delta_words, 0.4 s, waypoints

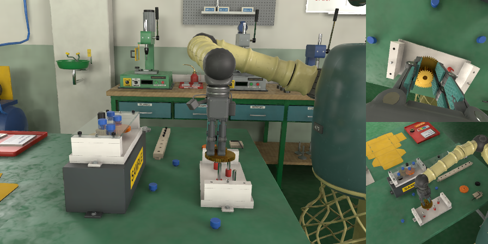R 97 292 871, 0 100 0, 4 0 100, 35. Base. Camera 1271, 0 25 97, 100 -2 0

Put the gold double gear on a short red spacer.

R right 1 down 16 tipaway 0 close 9 B500500500
